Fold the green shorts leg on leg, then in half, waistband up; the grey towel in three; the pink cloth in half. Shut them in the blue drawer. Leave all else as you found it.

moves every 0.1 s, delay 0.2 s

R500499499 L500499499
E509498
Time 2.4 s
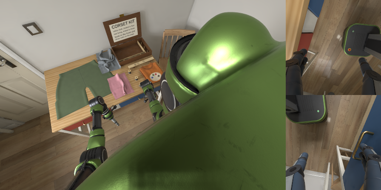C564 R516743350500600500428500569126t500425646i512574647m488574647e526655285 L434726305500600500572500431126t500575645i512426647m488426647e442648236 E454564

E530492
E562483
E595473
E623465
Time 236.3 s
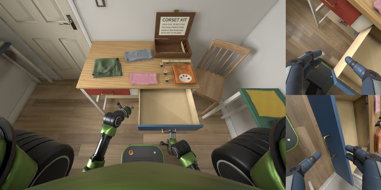C560 R545710284504575566522435572061t500460645i512538646m488538646e578630184 L465695325486591539585491552059t500539645i512463646m488463646e432650212 E500560

R493481512497513511500 L492491516508514518500
R493481512498512511500 L493490516508514518500
R494480513498511511500 L494490517508514518500
R494480513499510510500 L495489516508514518500
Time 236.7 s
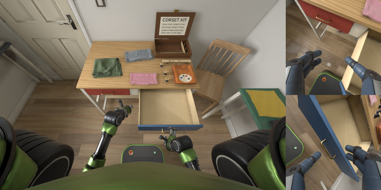C560 R543705287505578563540441570061t500460645i512538646m488538646e569632184 L461692330476584549592503539059t500539645i512463646m488462646e433651214 E500560

R495481513499510510500 L496489516507515518500
R495482513500509509500 L497489516507515518500
R496483513500508509500 L498488516507515518500
R497485513500507507500 L499488515507515518500
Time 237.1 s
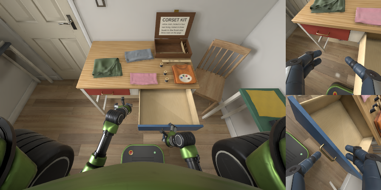C560 R541698291503579561555448565061t500460645i512538646m488538646e562635185 L459689336469573561595521524059t500539645i512463646m488462646e433652216 E500560

R497486514501506506500 L500488515506515518500
R497488514501505505500 L501488515506515518500
R498490514502504505500 L503487514506515518500
R498491515502504504500 L504487514506515518500
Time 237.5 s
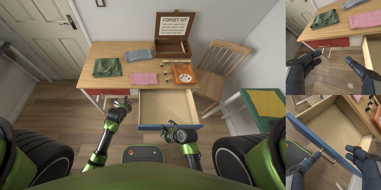C560 R539692296501580560567455559061t500460645i512538646m488538646e558637187 L458684342467559574591542508059t500539645i512463646m488462646e433652218 E500560

R498492516502504503500 L505487514506515518500
R497493515502503503500 L506488513506515518500
R497493514502503503500 L507489512506515517500
R498493515502504503500 L507489511505515517500
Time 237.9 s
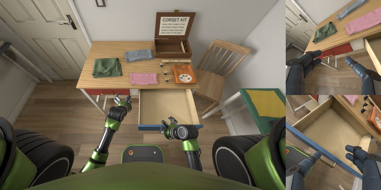C560 R539689301501579562572457554061t500460645i512538646m488538646e556639191 L460679347469546583580560496059t500539645i512463646m488462646e434653221 E500560

R498493515501504503500 L508489511505515518500
R498493515501504503500 L509489510505515518500
R498494515501504503500 L510490510505516518500
R498494515501504503500 L511490509504516518500
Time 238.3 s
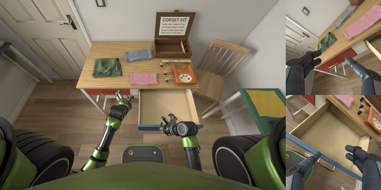C560 R538687306500577563575458551061t500460645i512538646m488538646e556642194 L462676351476536590567573489059t500539645i512463646m488462646e434654223 E500560

R498494515501505503500 L511491509504516519500
R499494515501505503500 L512492508504515519500
R499494515501505503500 L512493507504515518500
R499494515501505503500 L513493506503515518500
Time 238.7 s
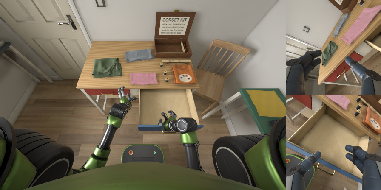C560 R537684312501577564580461546061t500460645i512538646m488538646e555645199 L466672355488526596544588482059t500539645i512463646m488462646e435654225 E500560

R498494515500505503500 L513494505502516518500
R498494515500505503500 L513495505502516518500
R498495515500505503500 L513496505502516518500
R498495516500505504500 L513497504502515518500
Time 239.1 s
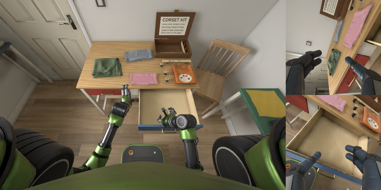C560 R537682317502576564584463541061t500460645i512538646m488538646e555647203 L471670357500521598520596480059t500539645i512463646m488462646e435655227 E500560

R498495516500506504500 L513497503502515518500
R498496515500506504500 L513498502502515518500
R498496515499506503500 L512499501502516518500
R498496515499506504500 L512500501501516519500
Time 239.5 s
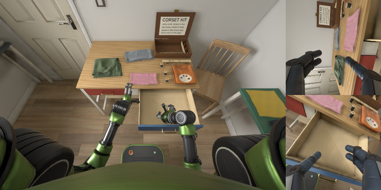C560 R536681322503577564587467536061t500460645i512538646m488538646e555649209 L476668359514520597496598480059t500539645i512463646m488462646e436655230 E500560

R498496516498506504500 L512501500501516519500
R498497516498506504500 L512502499500516519500
R497497516498506504500 L511503499500515519500
R497497515498506504500 L510503498500515519500
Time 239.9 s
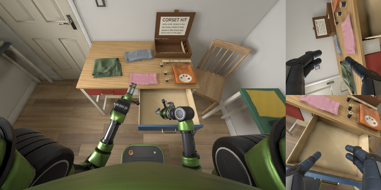C560 R536680327504577563591471530061t500460645i512538646m488538646e555652214 L479668359526522594474595485059t500539645i512463646m488462646e437656232 E500560

R497497516498507505500 L510504498500515519500
R497498516498507505500 L509505497499515518500
R496498516497507504500 L508505497499515518500
R496498516497507504500 L506506496499515518500
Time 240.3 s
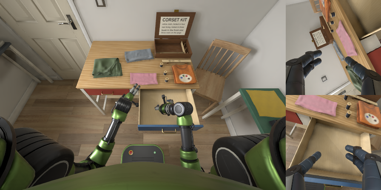C560 R535679333505580560594477523061t500460645i512538646m488538646e554654221 L484670359538530587448585493059t500539645i512463646m488462646e438656234 E500560

R495498516497507505500 L505506496499516519500
R495499516497507505500 L505506495498516519500
R494499516496507505500 L504506495498515519500
R494500516496507505500 L503507494497515519500
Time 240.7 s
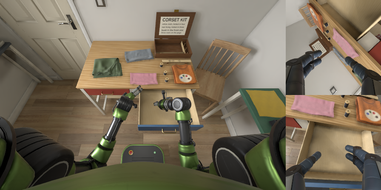C560 R534679338506582557597481517061t500460645i512538646m488538646e554655228 L486672358545539581433574501059t500539645i512463646m488462646e439656236 E500560

R493499516496507505500 L501507494497514518500
R493500516495507505500 L500507494497514518500
R492500517495508505500 L499507493497514519500
R492501516494508506500 L498507493496515519500
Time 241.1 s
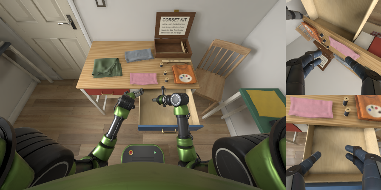C560 R531679345505585552599489508061t500460645i512538646m488538646e554656235 L488675356548553569418555514059t500539645i512463646m488462646e440656239 E500560

R491501516494508506500 L497507493496515519500
R490500516494508506500 L495507493495514519500
R489501517494508506500 L494506492495514519500
R488501517493508506500 L493505492495514519500
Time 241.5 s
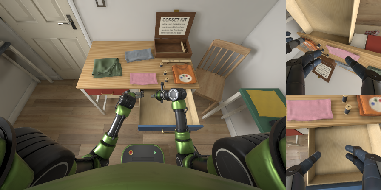C560 R529679350504588547600495501061t500460645i512538646m488538646e553657243 L487678354547565560412540526059t500539645i512463646m488462646e441656241 E500560

R487501517493508506500 L492505492494514519500
R486501517492508506500 L491504492494514519500
R485502516492508506500 L490504492494514519500
R484502516491509506500 L489503492494514519500
